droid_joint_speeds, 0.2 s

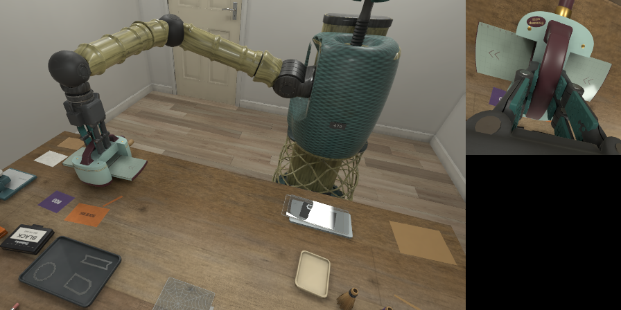R joints 160 69 18 85 108 88 -1, 652 -770 912, 0 1 -100, -5 100 1, 22. Torso joints 453. Camera 1115 -222 1370, -76 -19 -62, -29 96 5

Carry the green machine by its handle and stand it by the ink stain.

[0.05, 0.04, -0.05, 0.10, -0.09, -0.03, 0.07, 1.00, 0.000]
